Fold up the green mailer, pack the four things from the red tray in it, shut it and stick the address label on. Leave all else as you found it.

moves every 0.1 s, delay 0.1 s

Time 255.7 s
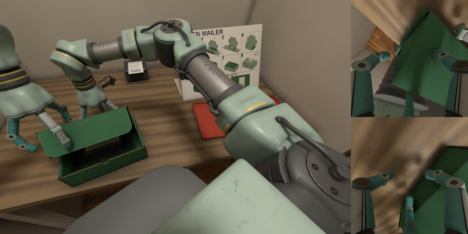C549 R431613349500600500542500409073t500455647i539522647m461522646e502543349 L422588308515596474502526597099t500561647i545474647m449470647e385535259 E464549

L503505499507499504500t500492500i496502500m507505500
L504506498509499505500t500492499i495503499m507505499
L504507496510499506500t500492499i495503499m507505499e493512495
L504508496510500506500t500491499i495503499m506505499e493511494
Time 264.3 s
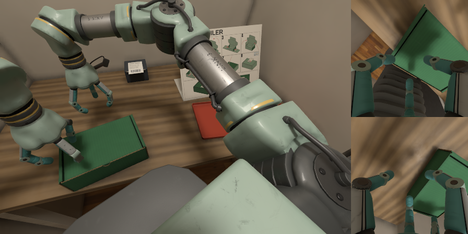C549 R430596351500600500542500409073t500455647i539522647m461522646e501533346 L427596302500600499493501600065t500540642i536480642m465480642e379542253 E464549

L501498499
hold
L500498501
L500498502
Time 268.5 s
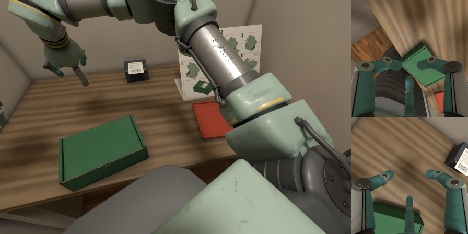C549 R414576369470586541592515535075t500456647i540523647m459523647e502520342 L401566304501600500471500596035t500526633i522488633m478487633e378522239 E464549

R492488508514481495500t500505500m504498500 L487483500500497501500
R493488508514481495500t500505500i495497500m504497500 L487483500500497500500
R493489509515482494500t500505500i495497500m508496500 L488482500500496500500
R493489508515482493500t500505500i495497500m505497500 L488483500500496500500
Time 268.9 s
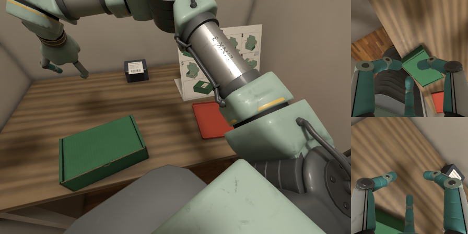C549 R411572372466581547583502556064t500462647i535520647m464521647e502519341 L396561304500600500467500594035t500526633i522488633m478487633e379519238 E464549

R493489508515482493500t500505500i495497500m505497500 L488483500500496500500
R493488508515483493500t500504500i495497500m505497500 L487483500500497500500
R493488508516483493500t500505500i495497500m505497500 L487483500500496500500
R492488508516484493500t500504500i495497500m505497500 L487483501500496501500
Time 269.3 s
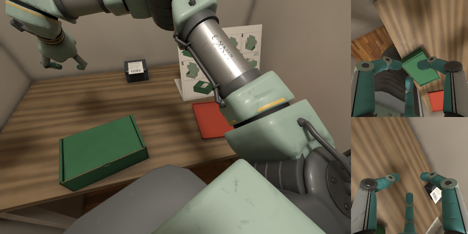C549 R408569376461575553568485571050t500468647i529517647m470517647e501517340 L391555305501600500462501593035t500526633i522488633m478487633e380515238 E464549

R492489508516484492500t500505500i495497500m505497500 L487483500501496501500
R493489508516484492500t500504500i495497500m505497500 L487483500500497501500
R493489509517485491500t500504499i494497498m505497498 L487483500500497500500
R493488509517485491500t500511496i485492494m514492494 L487483501500497500500
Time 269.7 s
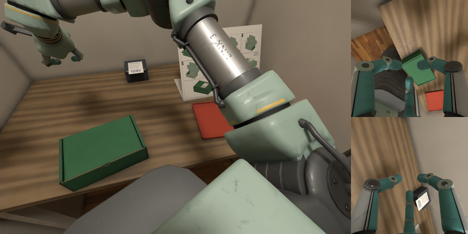C549 R404565378457569559552465578037t500474647i523513647m476514647e500516339 L386550305500600500458500591035t500526633i522488633m478487633e382511237 E464549

R493488509517486491500t500501500i499500500m501499500 L487483501500496500500
R493488508517486491500i503502502 L487482500500496500500
R493489508517486490500t500495502 L487483500500496500500
R493489508518487490500 L488482500500496501500
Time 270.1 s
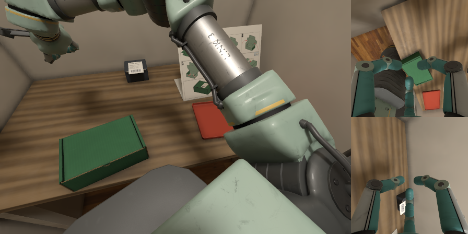C549 R401562382454561564534445576027t500478646i518511646m482510645e499515337 L381545305501600500455500589035t500526633i522488633m478487633e385508238 E464549

R493489509518487490500 L488483500501496501500
R493489509518488490500i501500500 L488483500
R493489509518488489500 L488483500500497500500
R493489508518489489500 L487483500500497500500
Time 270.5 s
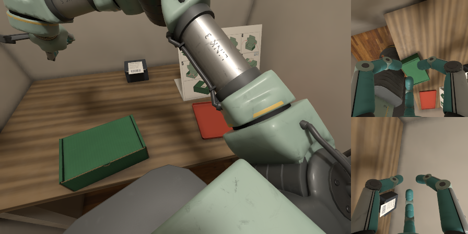C549 R398558385450553569515427567032t500476646i521512647m479512646e497514336 L376539306500600500451500587035t500526633i522488633m478487633e388505240 E464549

R493488508518489489500 L487483500500496500500
R493488508519490489500 L487483500500496501500
R493489508518490489500 L489484500500496501500
R496492505513493492500 L493488500
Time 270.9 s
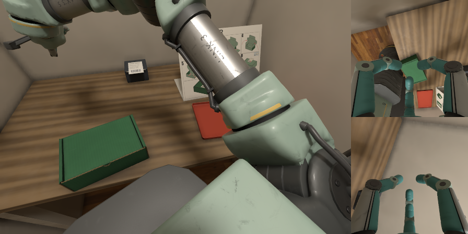C549 R395555388448545572496414551032t500476646i521512647m479512646e495513334 L371534306501600500447500585035t500526633i522488633m478487633e392502244 E464549

hold
hold
hold
hold
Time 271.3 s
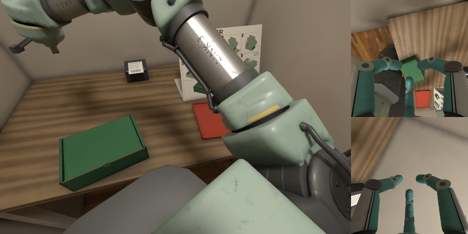C549 R394553390446540574487409540032t500476646i521512647m479512646e494513333 L369531306500600500445500584035t500526633i522488633m478487633e395501247 E464549

hold
hold
L503501499
hold
L503501498
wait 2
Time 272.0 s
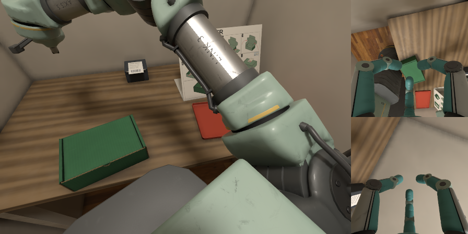C549 R394553390446540574487409540032t500476646i521512647m479512646e494513333 L369532306500600500445500584035t500526633i522488633m478487633e395501246 E464549

hold
R500495502506497496500 L498494499500499500500
R497493505512495493500 L494490500500498500500
R497493505512495493500 L494489500
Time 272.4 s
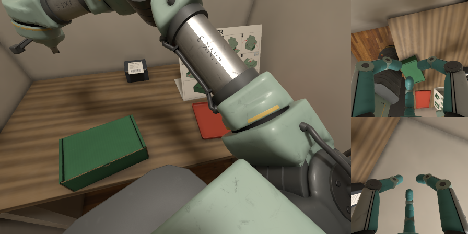C549 R393552390446539574485408537032t500476646i521512647m479512646e494513333 L368531306500600500445500583035t500526633i522488633m478487633e395501246 E464549

hold
hold
hold
hold
